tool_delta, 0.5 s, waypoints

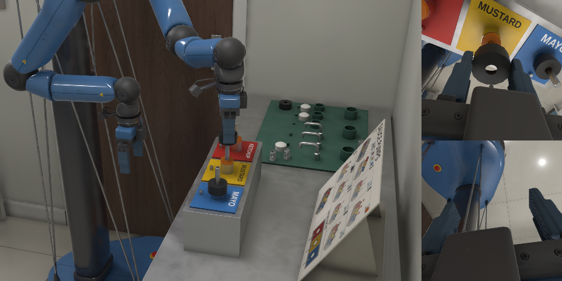R -227 833 1439, 0 100 0, -25 0 -97, 94. L 50 679 1317, 1 100 0, 4 0 -100, 49. Base. Camera 925, 0 47 88, 100 -1 0

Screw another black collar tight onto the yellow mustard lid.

R500500500 L500498512500499500490 B500500500
